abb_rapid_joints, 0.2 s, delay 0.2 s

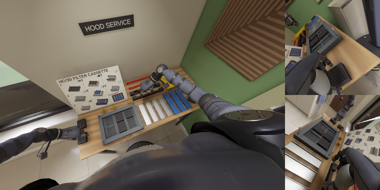R joints 30 36 -37 90 79 -79 -67, 476 -169 138, 0 0 -100, -7 100 0, 42, tips 15 8 124, 15 86 125, 6 44 74, -10 40 66, -22 39 60. L joints 54 69 -106 87 135 -39 -112, 344 352 32, 0 0 -100, 1 100 0, 42, tips 15 -8 124, 15 -86 126, 6 -43 74, -10 -40 66, -21 -39 59. Torso joints 931. Base. Head -18 58. Camera 116 -21 748, 50 -16 -85, -31 -95 0
T_ROB_R: MoveAbsJ [29.7,36.0,-36.9,89.6,78.7,-79.4,-67.2], vmax, fine, tool0;
T_ROB_R: g_MoveTo 41.8;
T_ROB_R: Set_thumb [14.8,7.8,124.4];
T_ROB_R: Set_index [14.8,85.7,125.2];
T_ROB_R: Set_middle [6.3,43.6,74.4];
T_ROB_R: Set_ring [-10.0,40.2,66.4];
T_ROB_R: Set_little [-21.6,38.7,59.9];
T_ROB_L: MoveAbsJ [53.9,69.2,-106.1,86.8,134.7,-38.7,-111.7], vmax, fine, tool0;
T_ROB_L: g_MoveTo 41.5;
T_ROB_L: Set_thumb [15.1,-7.8,124.3];
T_ROB_L: Set_index [14.8,-85.5,125.7];
T_ROB_L: Set_middle [6.2,-43.1,73.8];
T_ROB_L: Set_ring [-9.6,-40.0,66.1];
T_ROB_L: Set_little [-21.5,-39.3,59.2];
Set_torso [931.4];
Set_base [0.0,0.0,0.0];
Set_head [-18.1,58.0];

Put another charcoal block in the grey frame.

T_ROB_R: g_MoveTo 41.5;
T_ROB_R: Set_thumb [15.3,7.7,123.8];
T_ROB_R: Set_index [14.8,85.3,125.0];
T_ROB_R: Set_middle [6.2,43.6,74.8];
T_ROB_R: Set_ring [-10.1,41.0,65.9];
T_ROB_R: Set_little [-21.4,38.7,60.1];
T_ROB_L: MoveAbsJ [52.9,68.5,-105.7,85.9,135.2,-38.3,-112.5], vmax, fine, tool0;
T_ROB_L: g_MoveTo 34.2;
T_ROB_L: Set_thumb [15.1,-13.7,124.3];
T_ROB_L: Set_index [14.8,-80.7,125.7];
T_ROB_L: Set_middle [6.2,-43.3,73.5];
T_ROB_L: Set_ring [-9.6,-40.0,66.3];
T_ROB_L: Set_little [-21.0,-39.4,59.3];
Set_head [-18.2,57.9];
